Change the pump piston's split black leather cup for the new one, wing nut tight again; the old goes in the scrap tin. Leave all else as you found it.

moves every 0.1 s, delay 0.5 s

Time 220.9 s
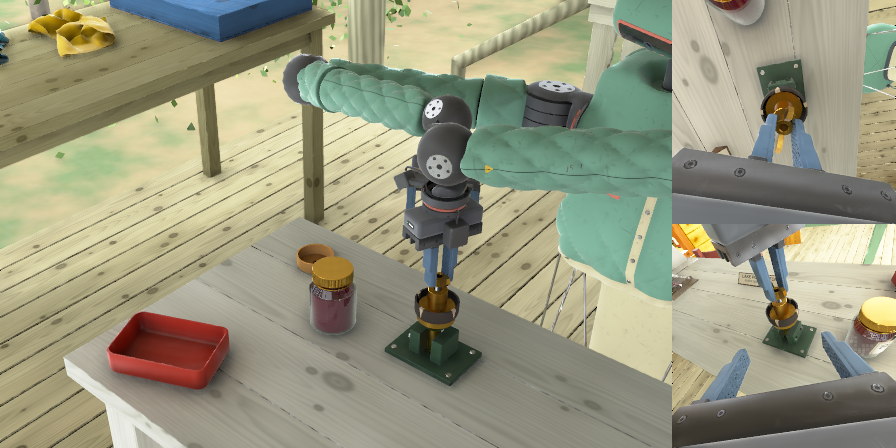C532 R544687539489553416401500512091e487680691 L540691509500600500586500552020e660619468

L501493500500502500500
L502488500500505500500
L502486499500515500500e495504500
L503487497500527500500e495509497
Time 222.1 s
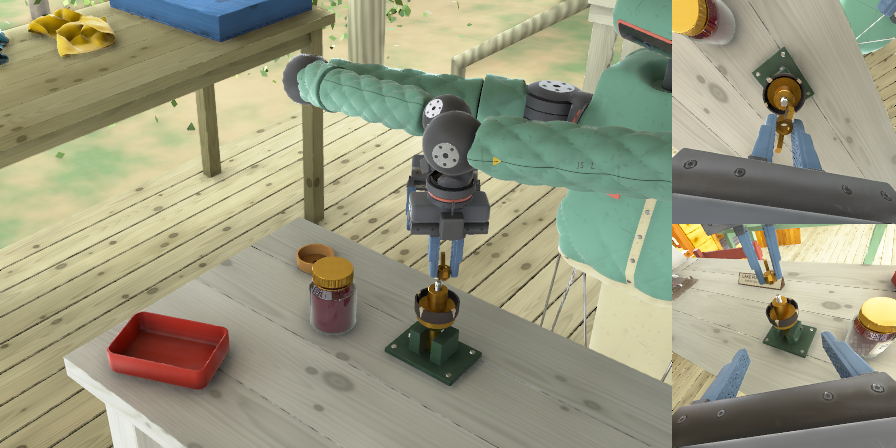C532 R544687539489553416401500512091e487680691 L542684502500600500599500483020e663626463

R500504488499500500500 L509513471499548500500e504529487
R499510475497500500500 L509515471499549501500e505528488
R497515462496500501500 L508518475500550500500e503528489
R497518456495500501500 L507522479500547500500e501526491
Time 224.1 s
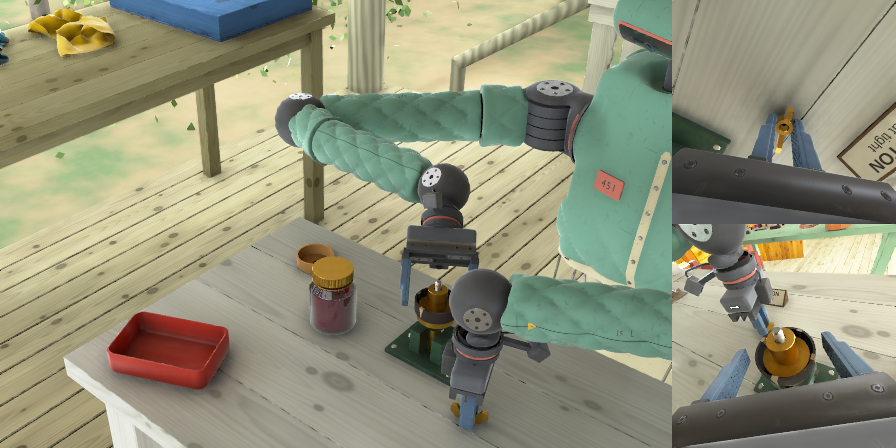C532 R540701507489545412401500512091e484692663 L550726471500600500465500406020e674664446

hold
R501498501
hold
R501499501
hold
hold
L501500500500500500515
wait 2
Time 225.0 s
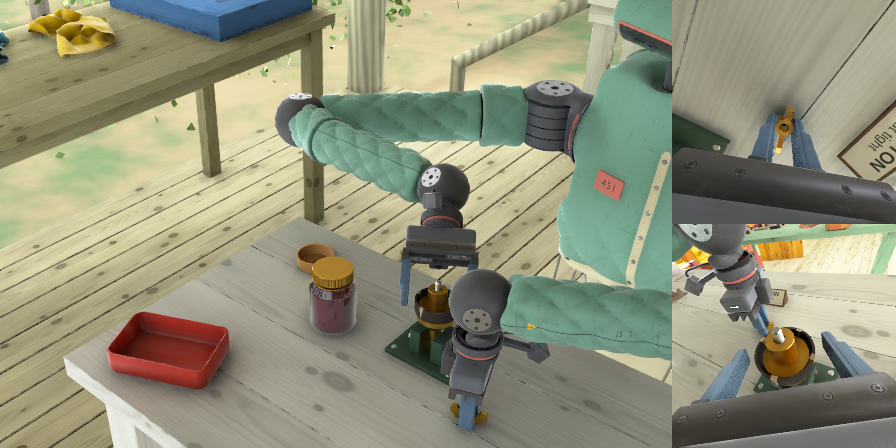C532 R540701507489545412401500512091e484692663 L550726471500600500465500406020e674665446

hold
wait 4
L501491501
L501480501
L501467501500501501507e496489503
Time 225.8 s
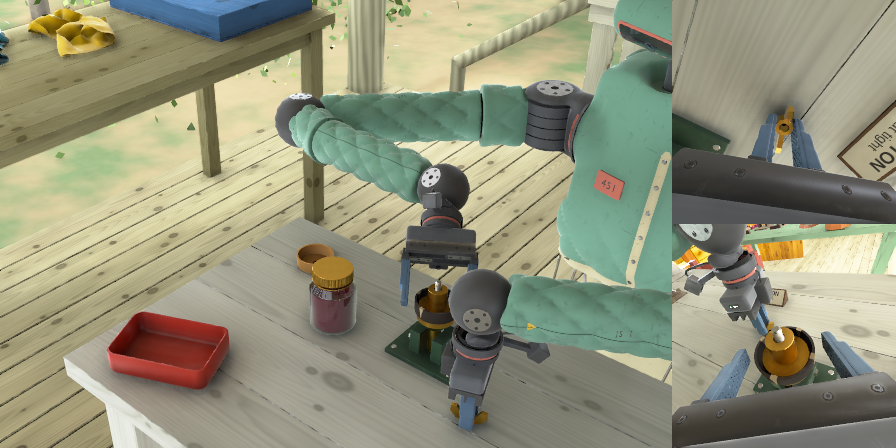C532 R540701507489545412401500512091e484692663 L550727471500600500465500406030e674665446

L501458501500503500500e494483505
L501452502500506500500e494481506
L500447505500508500500
L498448513500516500500
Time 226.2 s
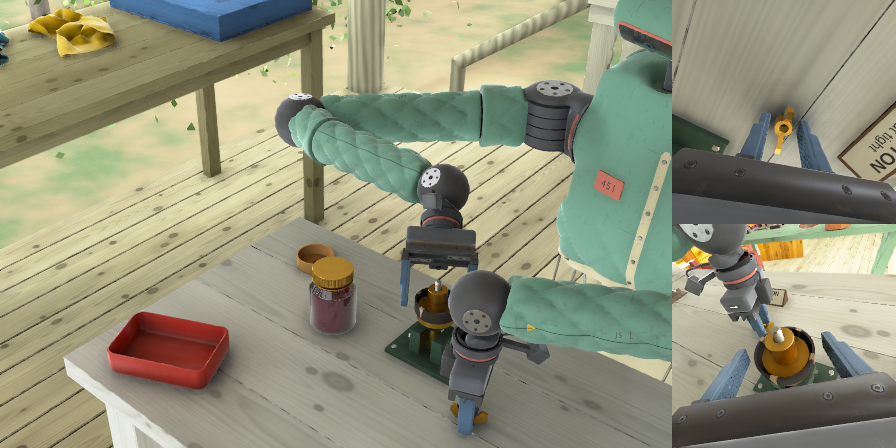C532 R540701507489545412401500512091e484692663 L550725471500600500465500406035e674664446

L495453525500529500500
L492461537500539500500e475489510
L490472546500543500500e472493510
L488481552500546500500e467499510
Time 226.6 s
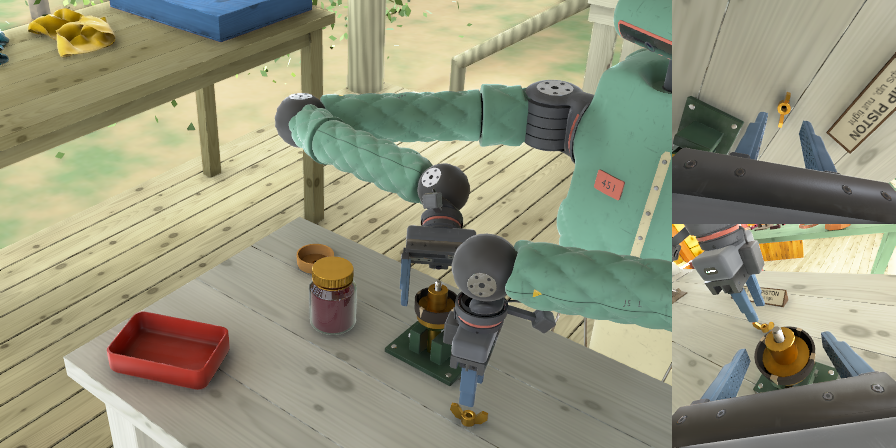C532 R540701507489545412401500512091e484692663 L550707471500600500459500409042e674654448

L488490553500546500500e465503510
L489498548500543500500e467508509
L492507540500539500500e472512507
L496514525500526500500e481514503
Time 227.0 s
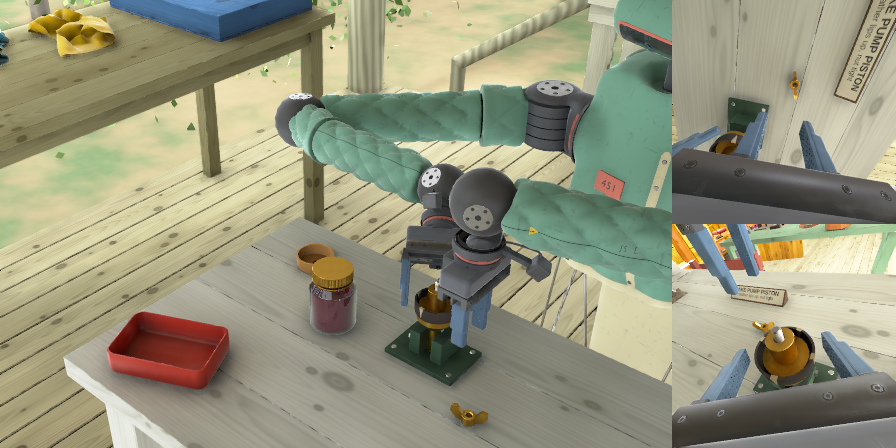C532 R540702507489545412401500512091e484692663 L547689483500600501423500436042e667649452

L499519511500512501500e488515500
L501521502e495516497
L503522499501500500500e496516497
L502517500
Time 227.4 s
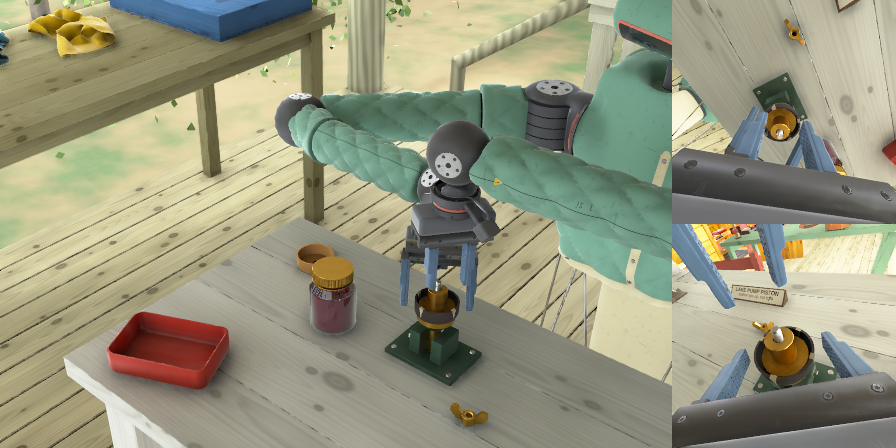C532 R540702507489545412401500512091e484692663 L541686504500600500400500495042e655650455

L501509501
R501498500500500500472 L501501501500500501460
L502499500500500501460
L502499499500500500460
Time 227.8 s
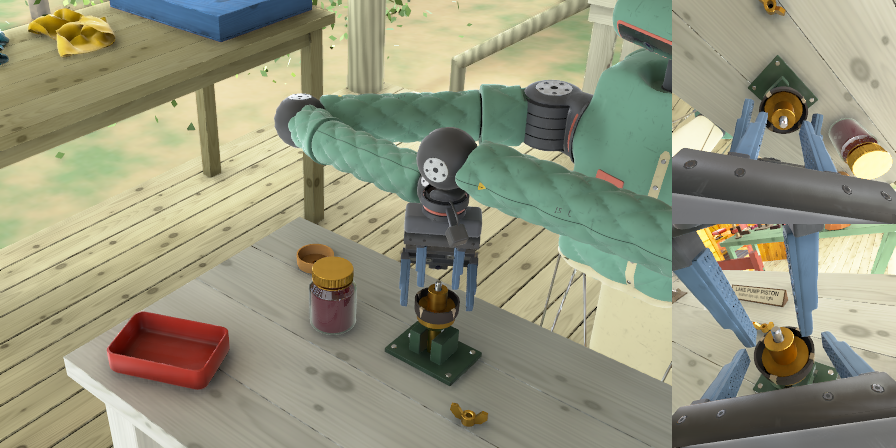C532 R540702507489545412401500512091e484692663 L540695509500600500401500513042e654654454

L502498500500500500470
hold
hold
hold
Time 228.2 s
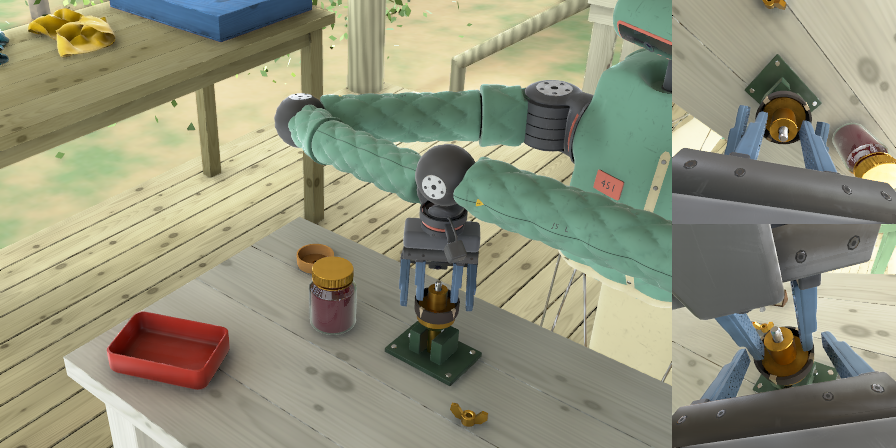C532 R540701507489545412401500512071e484692663 L540699509500600501401500513040e654656454

hold
hold
hold
hold
R502499500500500500504
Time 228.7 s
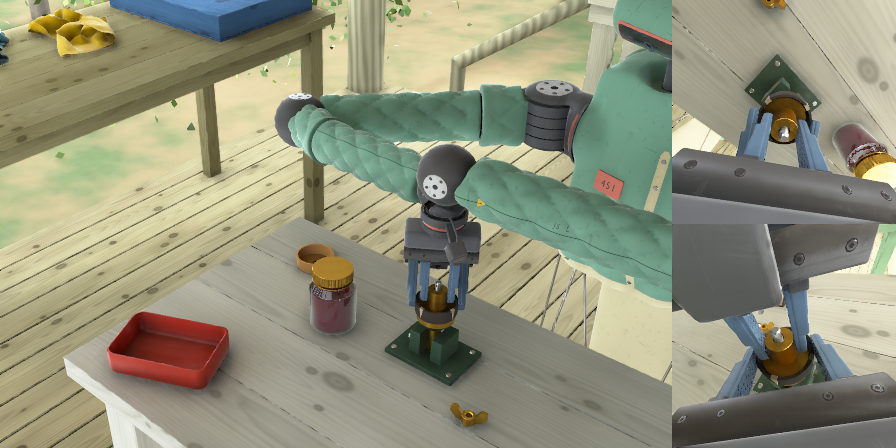C532 R540701507489546412401500512067e484692663 L540699509500600501401500513030e654656454

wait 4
L501494500
L501490500
L501484500
L502480500
L502475500
L502473500e495490505
L501470501e495488506
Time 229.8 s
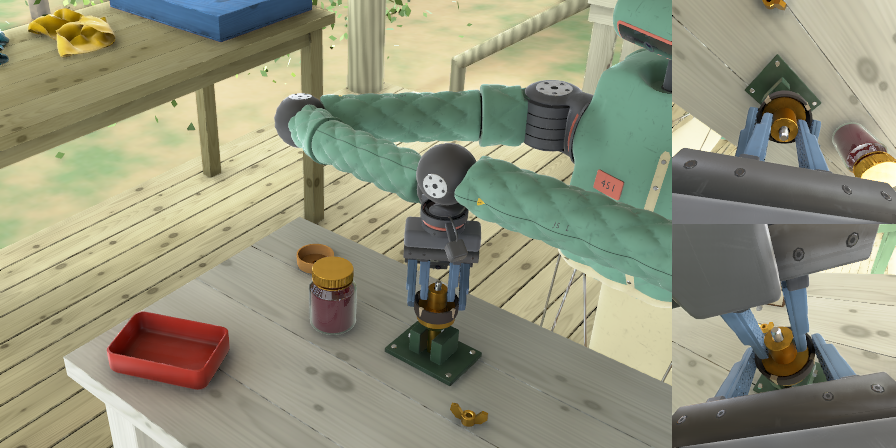C532 R540701507489545412401500512068e484692663 L540697509500600501401500513030e654655454

L502471498e496490505
L506476483e503497500
R502498499 L510481465e512500495
R502493499 L513489455
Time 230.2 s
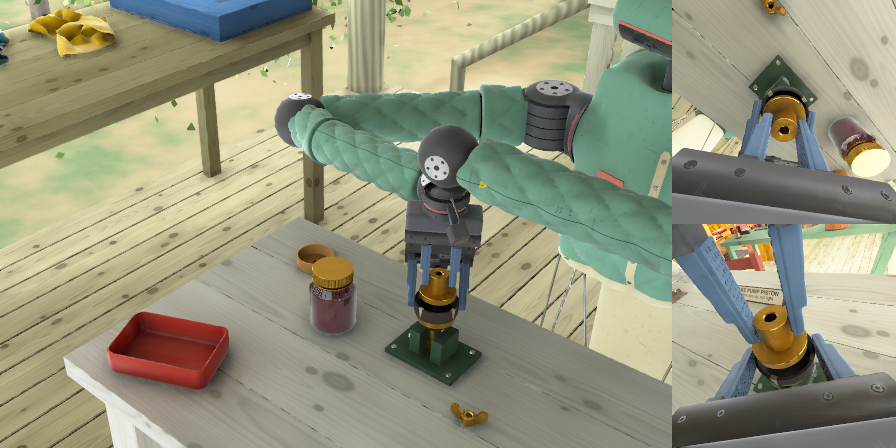C532 R540701507489546412401500512068e484692663 L540688509500600501401500513030e654651455

R502487499 L514493454
R502480500 L511496463
R502474500e500487496 L508496474e501507497
R501471501e500485496 L505497487e501502499
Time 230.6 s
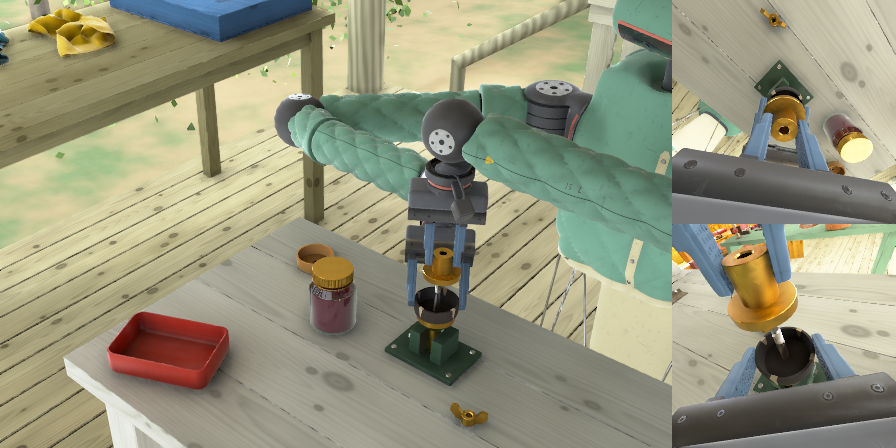C532 R540701507489546412401500512068e484692663 L542679502500600501401500513030e658647455

R500470501e501485496
R496472500500502500500
R488477500501504500500
R471487499502505499500
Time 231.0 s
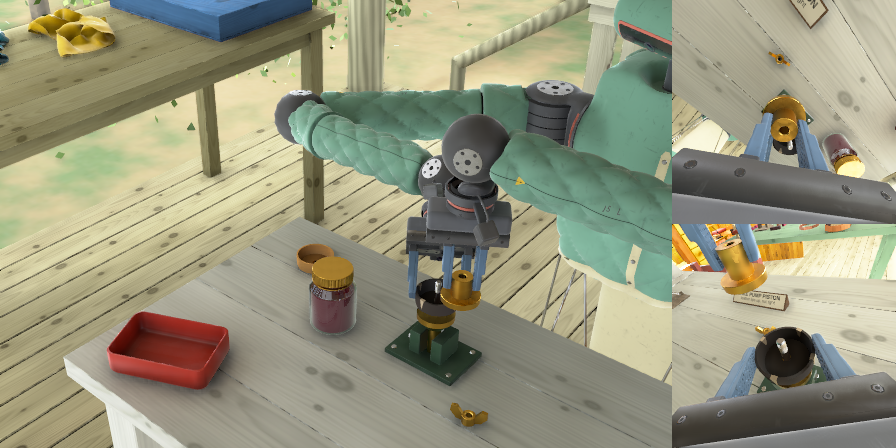C532 R540694507489546412401500513068e484688663 L546677486500600501401500513030e665650452

R455498498502505499500e500502511
R446505498502505499500e500506513
R446506499501505500500e500507512
R446507499502506500500e500506508
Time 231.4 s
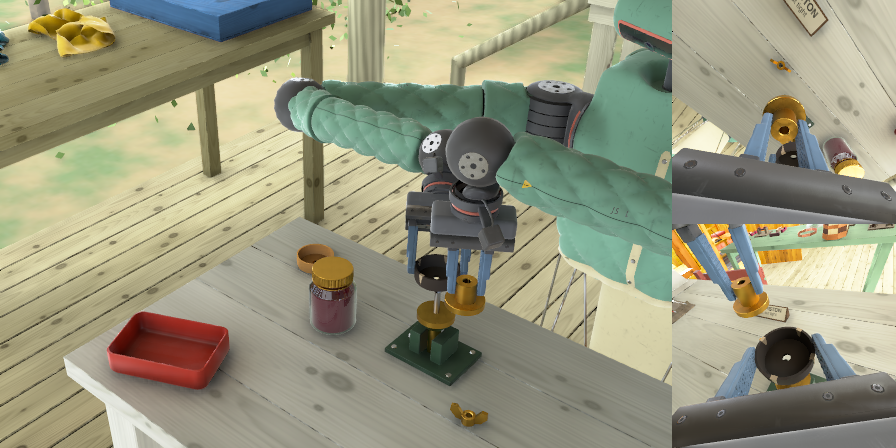C532 R538683507487546412401500515068e484681662 L547677485500600501401500513030e666649452

R447507498502506500500e500505504
R448507498502506500500e500505501 L502498500
R447508498502506499500
R446507498502506499500
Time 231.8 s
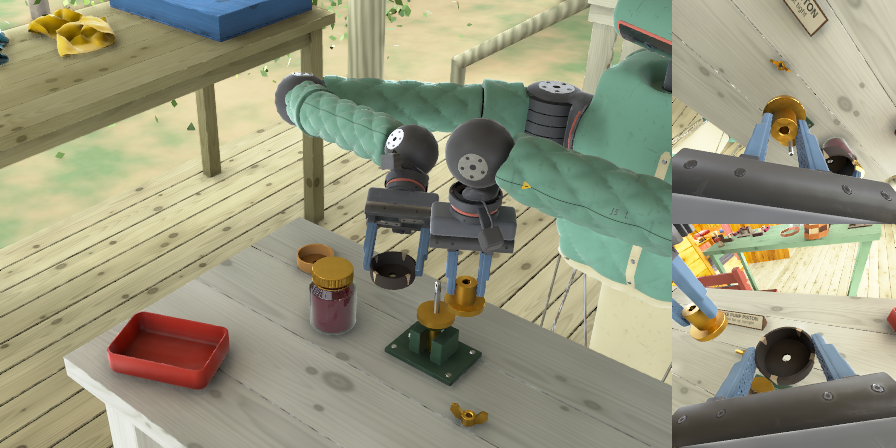C532 R516685506481549415402501522068e484682668 L546677485500600501401500513030e666649452

R446507498502506500500
R446506498502506500500e499504492
R447506498502506500500e500502490
R448506498502506500500e499502488
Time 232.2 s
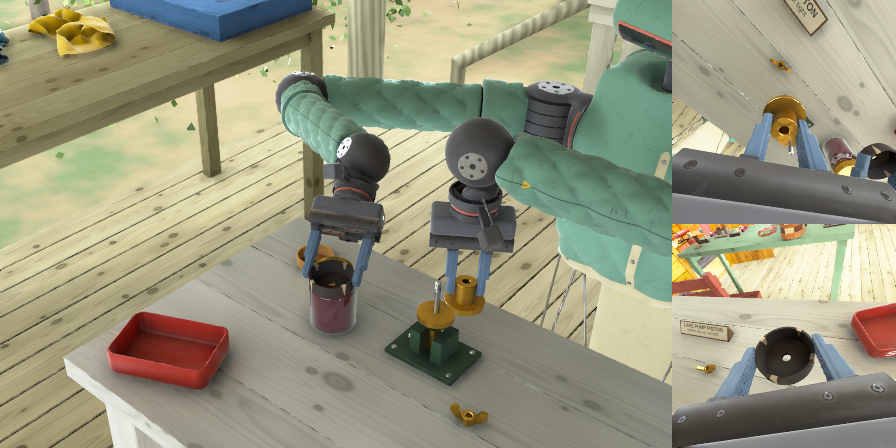C532 R493689505474552418405501531068e484683672 L546677485500600501401500513030e666649452

R448508498502506500500e500506485
R447505498502505500500e499503482
R447511499502505499500e499508480
R448510498501506499500e500504479
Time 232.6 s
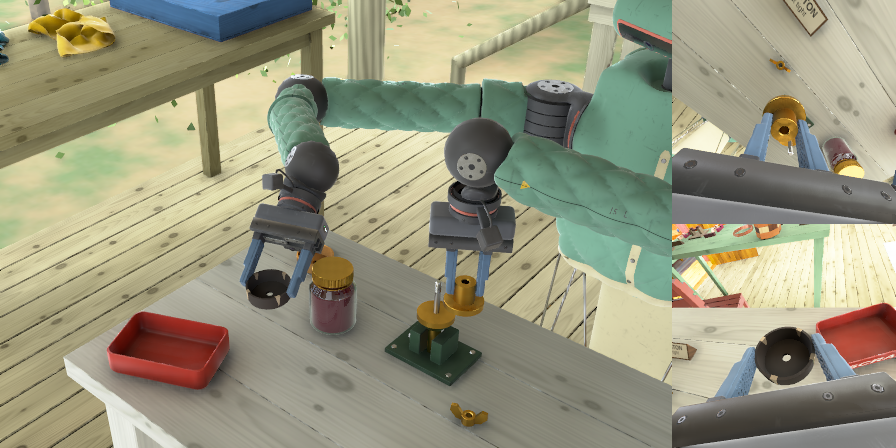C532 R468692504468555423408501538068e484684671 L546677485500600500401500513030e666649452

R453519499502506500500
R466522499502506500500
R480520500502506500500
R493515501
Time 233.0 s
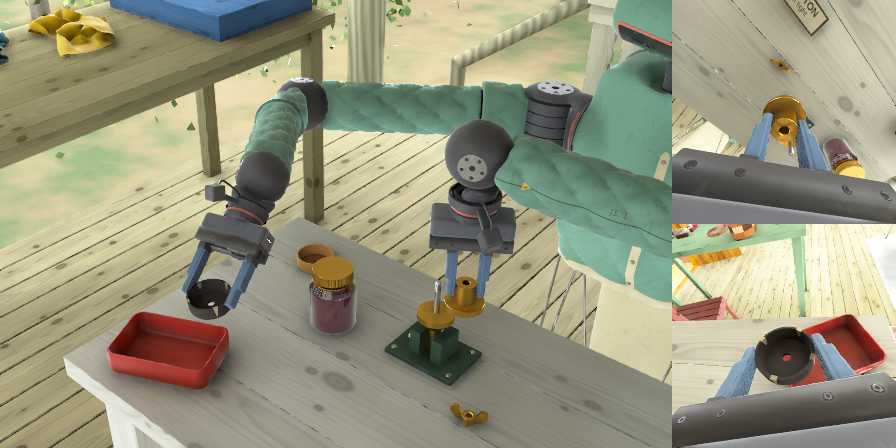C532 R445696503464557427411501545068e484685667 L546677485500600501401500513030e666648452

R500506500
R502499500
hold
hold
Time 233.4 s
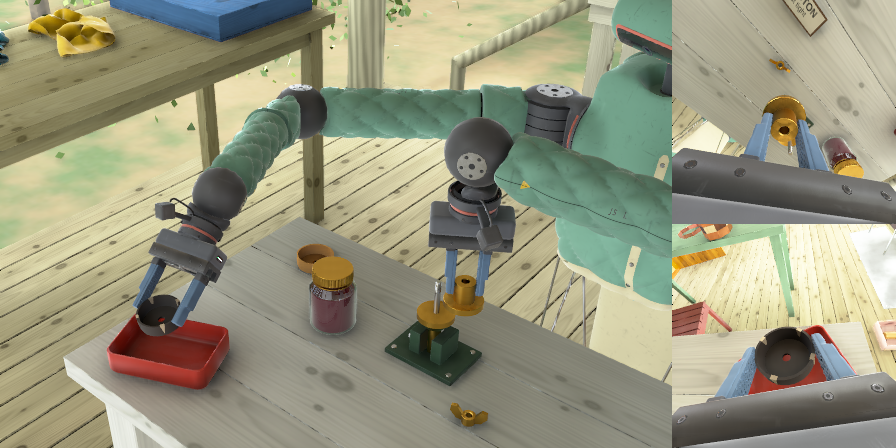C532 R429706503458560432415500553068e484687663 L546677485500600501401500513030e666650452

hold
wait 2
L502498500
hold
hold
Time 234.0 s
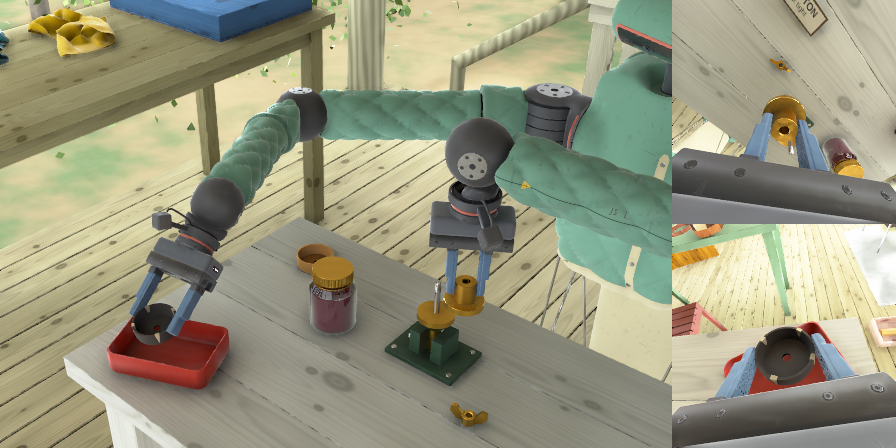C532 R429708503457560432415500553068e484688663 L546677485500600501401500513030e666650452

R510500498
R517504495e500500490
R517512495e500505490 Le493501500
R511518497
R506522499
R503519500
R501514500
R502511500501500500510
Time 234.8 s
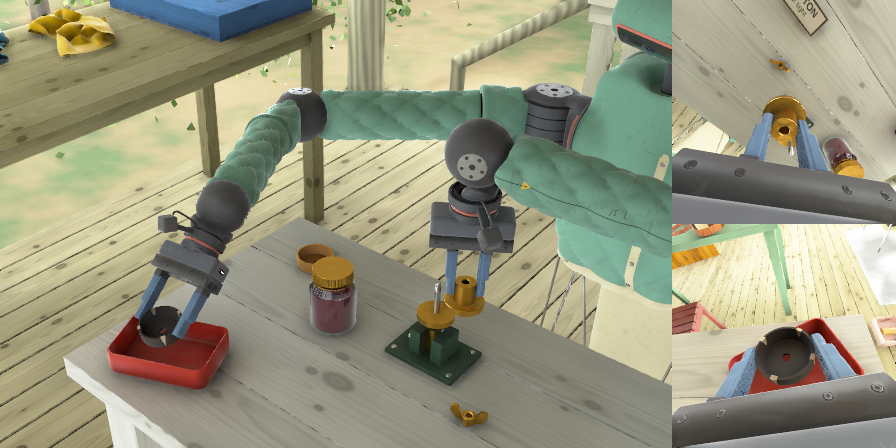C532 R433709501457560432415500553068e484688662 L546677485500600501401500513030e666649452

R502505500
L502498500
hold
R502496500
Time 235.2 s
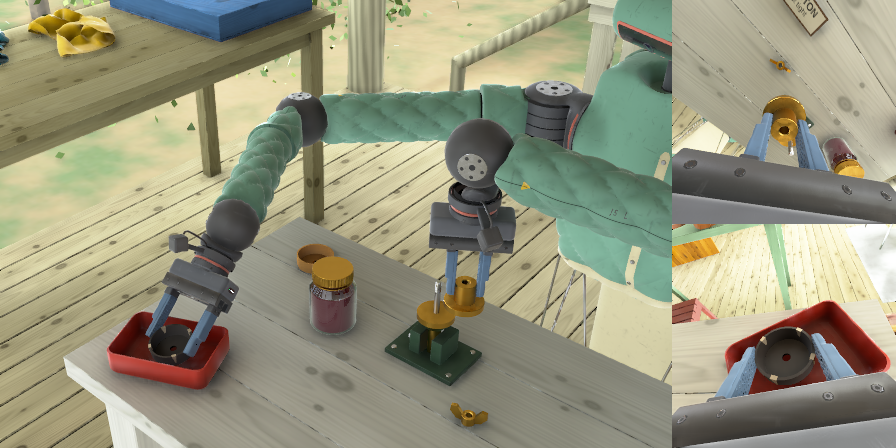C532 R435718501457560432415500553068e484692663 L546678485500600501401500513030e666649452

R502486500
R502475500
R502466500e500489491
R503464503499501500518e500487492
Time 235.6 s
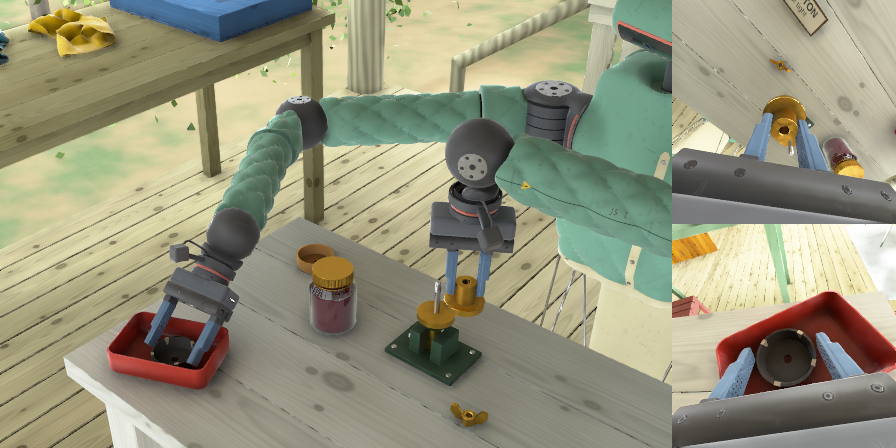C532 R435721501457561433415500553078e484693662 L546678485500600501401500513030e666649452

R511466513e500490504
R521473526499501501500e500495517
R528483537e501499530
R534492542e502502535
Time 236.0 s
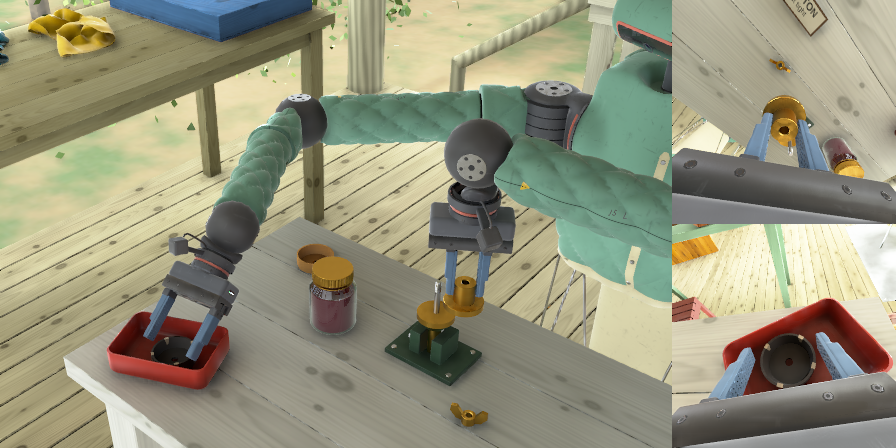C532 R435715501457561433415500553078e484690662 L546678485500600501401500513030e666649452

R536500543500500500500e504503539
R536502543
R535503543500501500500
R535500543
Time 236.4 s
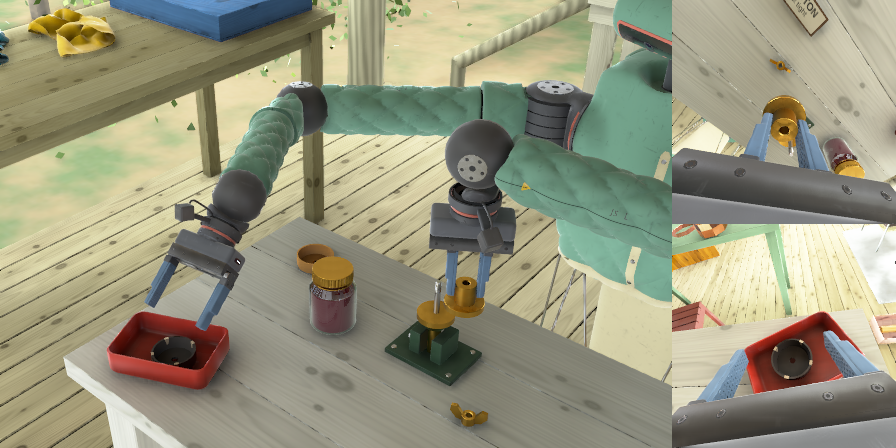C532 R440702508456559433416500555096e484685672 L546678485500600501401500513030e666649452

R536502545e509504538
R536502544499500500500e512502538
R536501544e513501539 Le493506501
R535503543500501500500e513506537
